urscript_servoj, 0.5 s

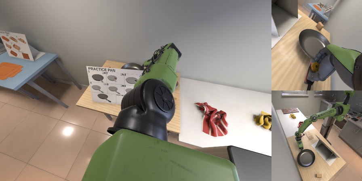R joints -56 75 36 47 80, 139 -742 71, -7 -4 -100, 99 -13 -6, 43, tips 15 18 124, 24 76 126, 6 75 125, -10 40 66. Torso joints 817. Base. Head -74 56. Camera 69 -69 701, 15 -54 -83, -96 -27 0
servoj([-0.9693, 1.3169, 0.6369, 0.8245, 1.3950])
rq_move(141)
set_thumb([0.015, 0.018, 0.124])
set_index([0.024, 0.076, 0.126])
set_middle([0.006, 0.075, 0.125])
set_ring([-0.010, 0.040, 0.066])
set_torso([0.817])
set_base([0.000, 0.000, 0.0000])
set_head([-1.2996, 0.9703])

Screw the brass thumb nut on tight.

servoj([-0.9686, 1.3214, 0.6240, 0.8869, 1.1746])
rq_move(140)
set_middle([0.006, 0.076, 0.126])
set_torso([0.814])
set_base([0.000, 0.000, -0.0002])
